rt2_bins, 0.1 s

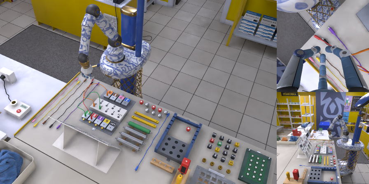R 335 -65 931, -26 -8 -96, 92 28 -28, 17, tips 0 -16 147, 14 8 147, -14 8 147. Base. Camera 1516 963 2382, -62 -31 -72, -49 87 4

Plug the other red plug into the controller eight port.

0 129 129 126 129 128 129 224 128 128 128 128 128 128 128 128 128 128 128 128
